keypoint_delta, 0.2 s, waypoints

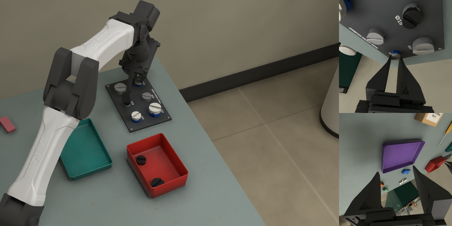R 53 1029 341, 1 81 59, -67 -44 60, 75. L -18 1092 1105, 15 89 44, -94 0 33, 18. Camera 1120, 5 74 67, 100 -6 0

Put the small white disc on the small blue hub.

R500500500 L500500500478500507522500492
